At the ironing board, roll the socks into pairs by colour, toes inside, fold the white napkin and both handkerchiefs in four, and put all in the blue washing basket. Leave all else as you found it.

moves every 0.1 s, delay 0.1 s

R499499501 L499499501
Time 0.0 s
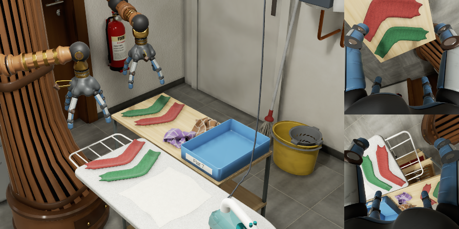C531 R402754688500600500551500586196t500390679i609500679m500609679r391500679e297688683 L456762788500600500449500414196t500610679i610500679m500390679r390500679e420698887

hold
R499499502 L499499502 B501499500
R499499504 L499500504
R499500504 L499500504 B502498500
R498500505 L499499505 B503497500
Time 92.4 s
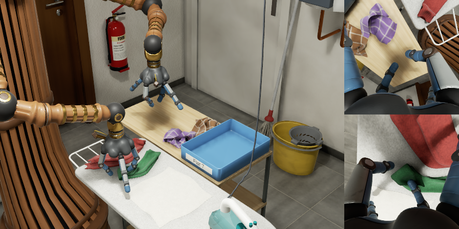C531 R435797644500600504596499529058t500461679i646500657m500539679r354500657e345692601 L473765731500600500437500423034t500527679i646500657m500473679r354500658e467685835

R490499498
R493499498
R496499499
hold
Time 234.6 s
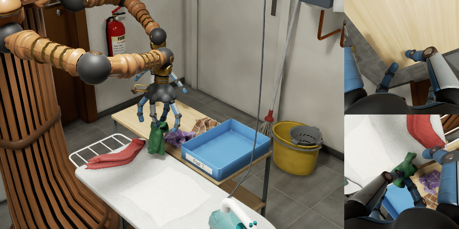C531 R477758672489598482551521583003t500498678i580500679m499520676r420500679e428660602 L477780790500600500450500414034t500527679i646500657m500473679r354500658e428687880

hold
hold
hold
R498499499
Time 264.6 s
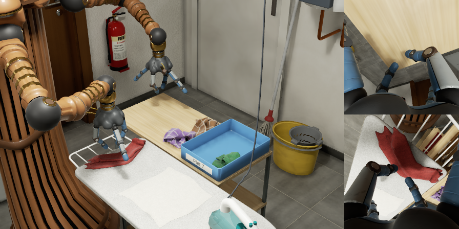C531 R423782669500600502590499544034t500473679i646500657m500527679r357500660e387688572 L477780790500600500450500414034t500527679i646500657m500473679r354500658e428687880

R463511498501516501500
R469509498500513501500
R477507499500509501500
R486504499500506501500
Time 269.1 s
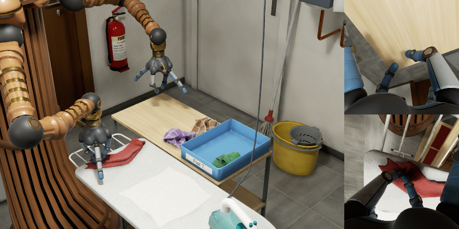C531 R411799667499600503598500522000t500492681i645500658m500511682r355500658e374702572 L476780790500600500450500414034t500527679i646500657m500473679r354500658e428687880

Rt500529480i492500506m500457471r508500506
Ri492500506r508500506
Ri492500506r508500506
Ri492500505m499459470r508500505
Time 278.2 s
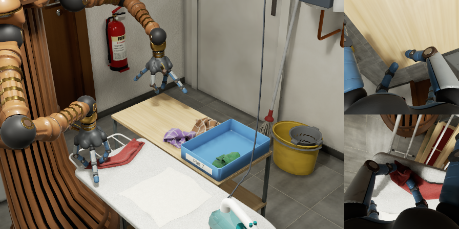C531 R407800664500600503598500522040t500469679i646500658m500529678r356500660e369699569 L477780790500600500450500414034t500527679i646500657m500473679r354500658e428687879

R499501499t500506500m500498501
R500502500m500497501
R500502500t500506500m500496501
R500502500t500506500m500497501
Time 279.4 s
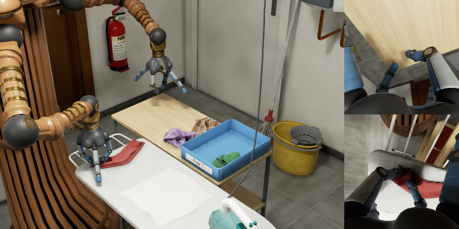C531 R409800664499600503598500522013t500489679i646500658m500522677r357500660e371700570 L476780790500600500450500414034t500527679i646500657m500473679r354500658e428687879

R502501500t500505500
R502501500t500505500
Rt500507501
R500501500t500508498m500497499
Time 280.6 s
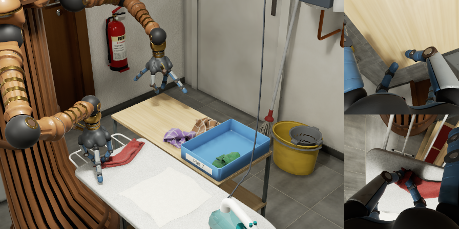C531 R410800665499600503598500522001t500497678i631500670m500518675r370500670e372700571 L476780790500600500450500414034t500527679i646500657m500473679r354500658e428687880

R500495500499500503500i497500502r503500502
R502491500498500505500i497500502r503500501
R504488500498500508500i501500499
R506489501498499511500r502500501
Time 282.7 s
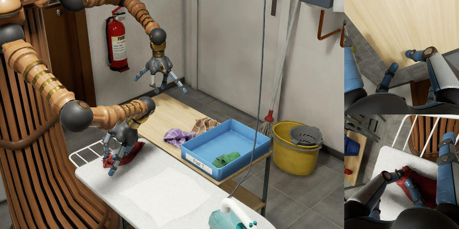C531 R422795667439579489577561519000t500496679i624500674m500516675r384500677e411701595 L477780790500600500450500414034t500527679i646500657m500473679r354500658e428688880

R504500501
R506500502499500501500
R506502501
R505503500
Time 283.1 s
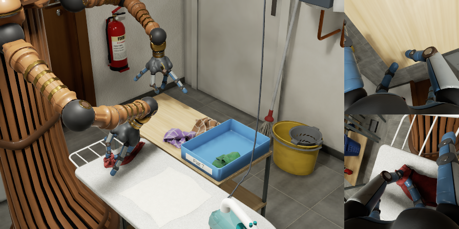C531 R425796668438578489575563519000t500496679i624500674m500516675r384500677e413702597 L477780790500600500450500414034t500527679i646500657m500473679r354500658e428688880

R503503500
R501502500
R500501500
hold
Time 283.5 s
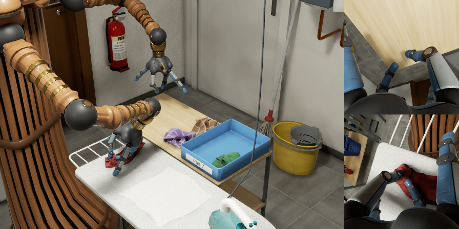C531 R427797668438578489575563519000t500496679i624500674m500516675r384500677e414702598 L477780790500600500450500414034t500527679i646500657m500473679r354500658e428688880

hold
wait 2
R499500499502500496500i504500498m500475484
R500499499503500491500t500516488m500481489r493500497
R500499500502500489500t500496498i511500492m500494498r483500491
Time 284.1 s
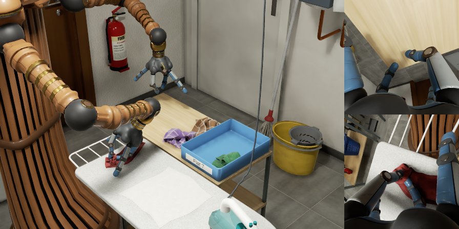C531 R427797668441580490578559520000t500496679i626500673m500516675r384500677e411701595 L477780790500600500450500414034t500527679i646500657m500473679r354500658e428688880

R499499500502501490500t500485501i516500488m500505504r477500486
R499499500503501490500t500482502i514500490m500508505r481500488
R500499500503500490500t500484500i511500491m500510505r486500489e489494487
R500499499503500490500t500493499i507500494m500506502r491500492
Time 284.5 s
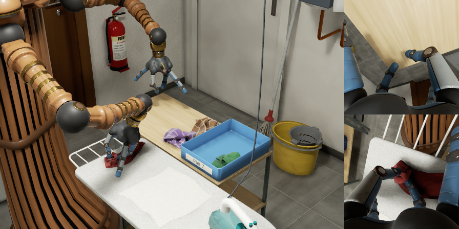C531 R428797669455589493587545521021t500480680i641500662m500520678r361500663e406699590 L477780790500600500450500414034t500527679i646500657m500473679r354500658e428687880

R500499500503501489500t500499499m500502500r495500496
R500500500502501489500t500502500r497500497
R499500499502500490500t500501500i502500498m500498499r495500496
R499499499503500490500t500503498i499500501m500494497r499500499
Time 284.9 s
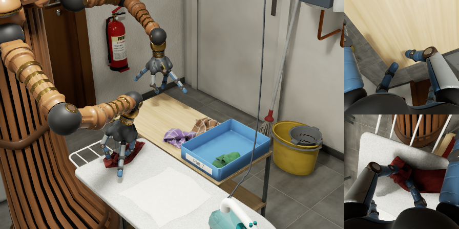C531 R429797669470595496593530522027t500476679i646500658m500523679r357500660e401698585 L476780790500600500450500414034t500527679i646500657m500473679r354500658e428687880

R500499500503501489500t500505497i494500505m500490496r507500505
R500500500503501489500i493500506r508500506
R499500499502500491500t500503499i492500506r508500506
R499499499501500494500i492500506r508500506
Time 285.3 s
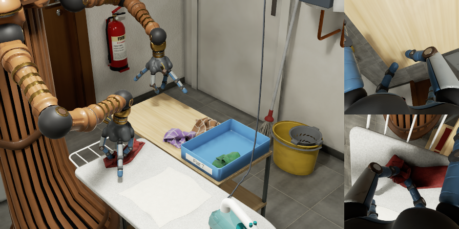C531 R430798669485599500596515522014t500481676i640500662m500514675r362500664e393699580 L477780790500600500450500414034t500527679i646500657m500473679r354500658e428687880

Ri492500506m500501500r508500505
Rt500499501i492500505m500502502r508500505
R499500500t500498501m500504502r507500504
Rt500497501i499500501m500504502r501500501
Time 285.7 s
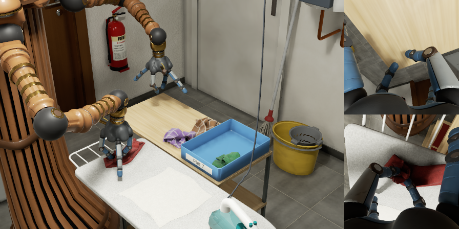C531 R430797669489599500597511522014t500481677i630500670m500515676r371500670e393699579 L477780790500600500450500414034t500527679i646500657m500473679r354500658e428687880

Rt500498501i503500498r496500498
Ri506500496m500502501r492500495
Rt500499501i506500495r492500494
Ri507500495m500502501r492500495
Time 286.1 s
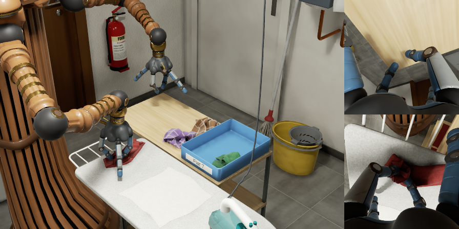C531 R430797669489599500597511522020t500479678i633500668m500518677r367500668e393699579 L477780790500600500450500414034t500527679i646500657m500473679r354500658e428687880

R499498499501500499500i506500495r494500495
R498496499501500498500i505500496r495500497
R498493499501500497500i504500497r497500497
R498492499501500497500r494500495e497494496
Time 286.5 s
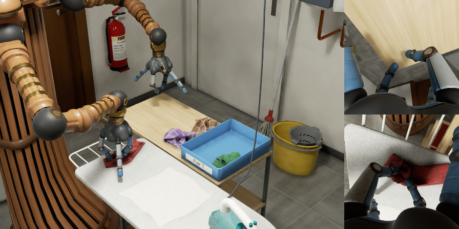C531 R430796669490600501597509522022t500478678i640500662m500519678r362500664e391698578 L477780790500600500450500414034t500527679i646500657m500473679r354500658e428687880

R497491499501500496500i502500499e497493496
R497491500501500496500i501500499
R497491500501500496500
R498492499501500497500i501500499
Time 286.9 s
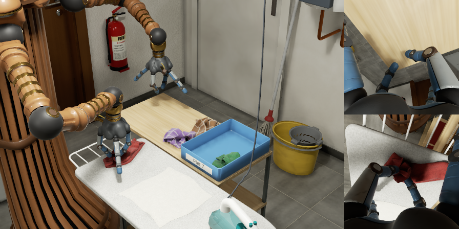C531 R430793669496600503597503522022t500478678i643500661m500519678r356500660e388696576 L477780790500600500450500414034t500527679i646500657m500473679r354500658e428687880

R498495499500500498500
R499497499
R499499500500500499500
hold
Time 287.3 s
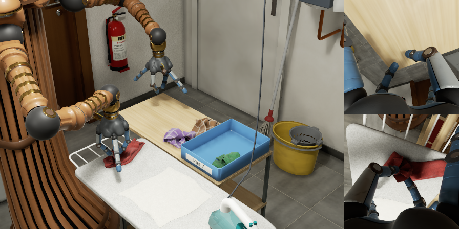C531 R430791669499600503598500522022t500478678i642500661m500519678r356500659e388695575 L477780790500600500450500414034t500527679i646500657m500473679r354500658e428687880

hold
R498499499
hold
hold
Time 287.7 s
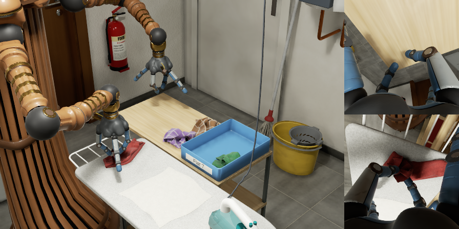C531 R429791669499600503598500522022t500478678i642500661m500519678r356500659e387695575 L477780790500600500450500414034t500527679i646500657m500473679r354500658e428687880

Rr499500499
Rt500499501i503500497m500502501
Rt500491501m500510502
R499501499500500501500t500482501i504500496m500520502r498500498
Rt500480500m500523500r497500497
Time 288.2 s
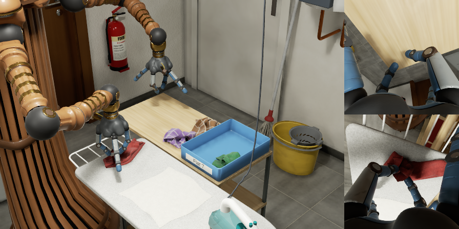C531 R429791669499600503598501522039t500469679i642500661m500528679r357500660e388695575 L477780790500600500450500414034t500527679i646500657m500473679r354500658e428687880

hold
R498500500r496500496
hold
R498500499500500501500
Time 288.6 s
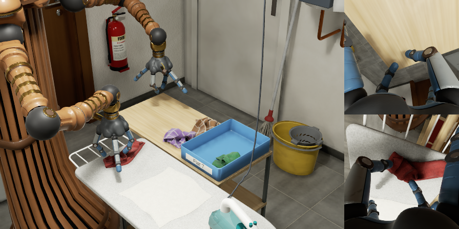C531 R429791669498600503598501522069t500456679i642500661m500544679r357500660e388696575 L477780790500600500450500414034t500527679i646500657m500473679r354500658e428687880

hold
R499501499
hold
R499500500500500501500
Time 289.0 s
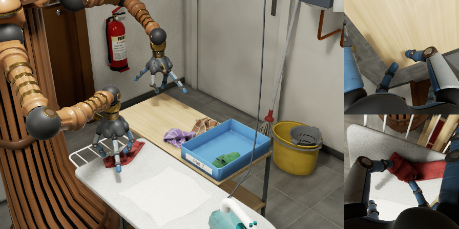C531 R429791669497600503598502522070t500456679i642500661m500545679r357500660e388696575 L477780790500600500450500414034t500527679i646500657m500473679r354500658e428687880

R498500500
hold
R499501499
R499501499500500501500
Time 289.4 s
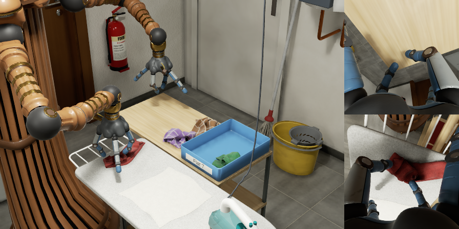C531 R429792669496600503597503522070t500456679i642500661m500545679r357500660e388696576 L477780790500600500450500414034t500527679i646500657m500473679r354500658e428687880

hold
hold
R498500500499500500500
hold
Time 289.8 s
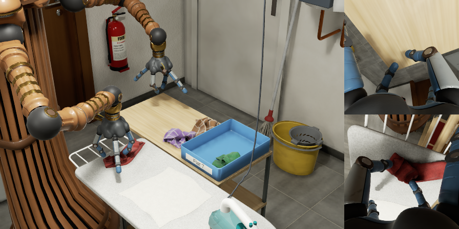C531 R429792669495600502597504522070t500456679i642500661m500545679r357500660e389696576 L477780790500600500450500414034t500527679i646500657m500473679r354500658e428687880

R499500499500500500500
hold
hold
hold
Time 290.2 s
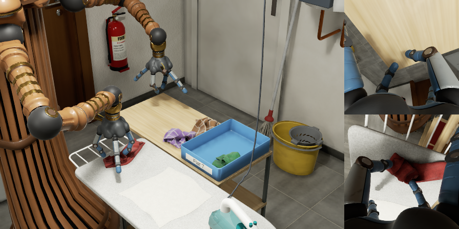C531 R429792669495600502597504522070t500456679i642500661m500545679r357500660e389696576 L477780790500600500450500414034t500527679i646500657m500473679r354500658e428687880

R500499501500500501500
R503499502500500503500
R507500503499500505500
R509501504498500507500
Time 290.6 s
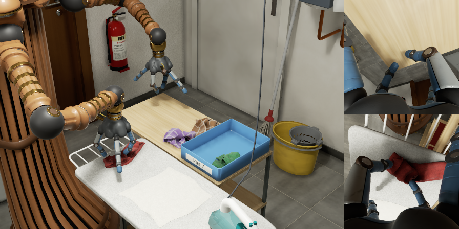C531 R431792669491600501597509522070t500456679i642500661m500545679r357500660e392696578 L476780790500600500450500414034t500527679i646500657m500473679r354500658e428687880

R509502505498500509500
R508503504498499510500
R505505503497499512500
R503507501497500512500
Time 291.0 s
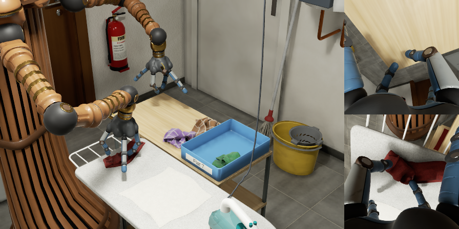C531 R434794671475597498594525522070t500456679i642500661m500545679r357500660e403697585 L477780790500600500450500414034t500527679i646500657m500473679r354500658e428687880

R499505500498500508500
R496502499499500504500
R491500497
R487500496500500499500e496497495
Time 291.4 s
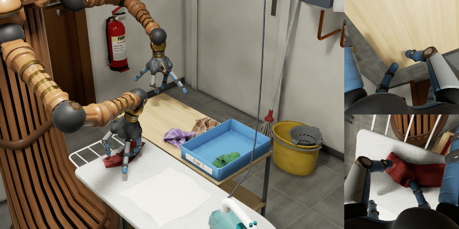C531 R432795671466594496592534521070t500456679i642500661m500545679r357500660e405698588 L477780790500600500450500414034t500527679i646500657m500473679r354500658e428687880

R486500496500500498500
R486499496500500498500
R488499497
R492500498
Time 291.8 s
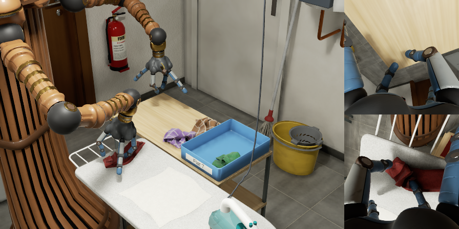C531 R427795670469595496593531521070t500456679i642500661m500545679r357500660e402697585 L476780790500600500450500414034t500527679i646500657m500473679r354500658e428687880

R495500499
hold
hold
hold
R499499500501500498500
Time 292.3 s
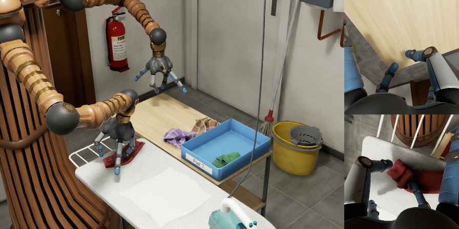C531 R426795669469595496592531521070t500456679i642500661m500545679r357500660e401697585 L477780790500600500450500414034t500527679i646500657m500473679r354500658e428687880

R499499499501500496500
R499500498502500494500
R500500498502500491500
R500500498503500488500
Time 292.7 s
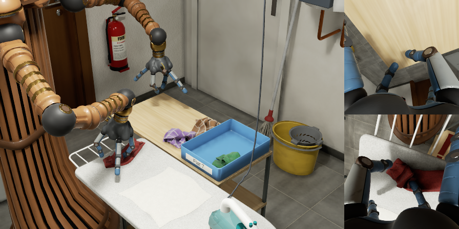C531 R427795669478597498595522522070t500456679i642500661m500545679r357500660e397697581 L477780790500600500450500414034t500527679i646500657m500473679r354500658e428687880

R499501498503500486500
R498502499503501486500
R498503499504501486500
R498503499504500487500
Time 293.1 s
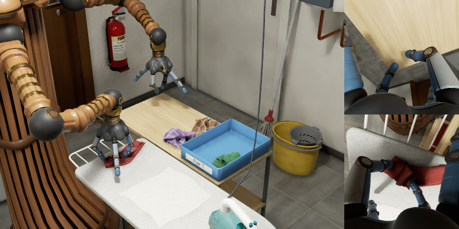C531 R428797669498600503598501522070t500456679i642500661m500545679r357500660e386699576 L476780790500600500450500414034t500527679i646500657m500473679r354500658e428687880

R499502500503500488500e480503492
R503500501502501492500
R507499501501501496500
R510498502500500497500
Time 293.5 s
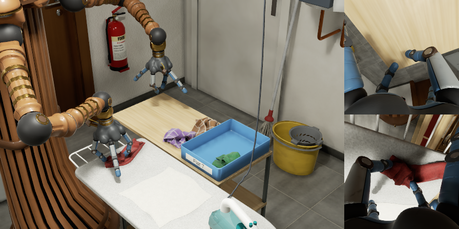C531 R430797669511599506597488521070t500456679i642500661m500545679r357500660e381700574 L476780790500600500450500414034t500527679i646500657m500473679r354500658e428687880

R512497503
R512495503501500498500
R510495502501500499500
R508494501500500500500
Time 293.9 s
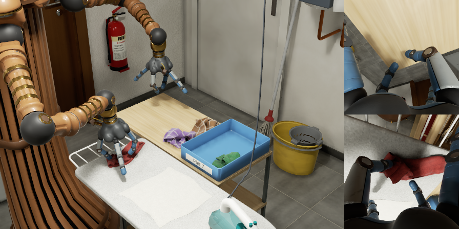C531 R435795671513599506597486521070t500456679i642500661m500545679r357500660e383700575 L477780790500600500450500414034t500527679i646500657m500473679r354500658e428687880

R508493502
R509494502
R510496502
R509498502
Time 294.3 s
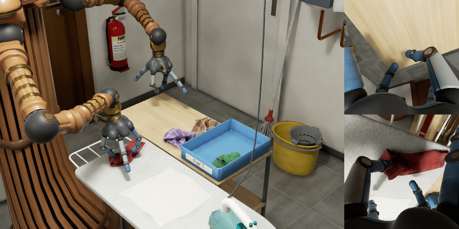C531 R440793672513599506597486521070t500456679i642500661m500545679r357500660e387699576 L477780790500600500450500414034t500527679i646500657m500473679r354500658e428687880

R507499501500500499500
R505499501
R502499501
R500499500
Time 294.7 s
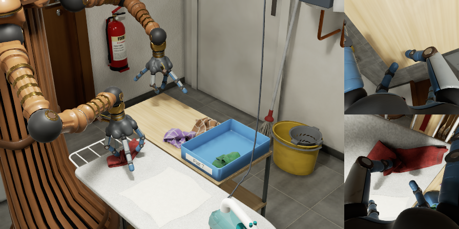C531 R443793672513599506597486521070t500456679i642500661m500545679r357500660e389699577 L477780790500600500450500414034t500527679i646500657m500473679r354500658e428687880

hold
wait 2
R498501499499500503500t500506500i504500496m500495500r497500497
R498502500499500507500t500512500m500489500e515494506
R498502500498500509500t500513500m500488500
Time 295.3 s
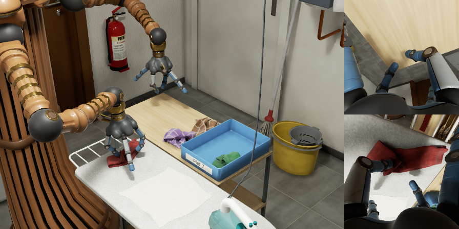C531 R443793672510599505597489521065t500459679i642500661m500543679r357500660e391698578 L476780790500600500450500414034t500527679i646500657m500473679r354500658e428687880

R497501500498499509500t500511500m500488500r497500497
R497501500498499508500m500495500
R497501500498500508500m500495500
R497502500498500509500t500503498i504500496m500496498
